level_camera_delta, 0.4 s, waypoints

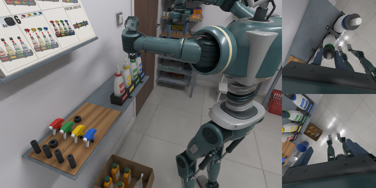R 210 256 992, 0 100 0, 88 0 48, 110. L -52 405 1028, -2 100 0, 100 2 3, 34. Base. Camera 611, 0 56 83, 100 -1 0

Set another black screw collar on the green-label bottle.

R500500500 L500502500499605499492
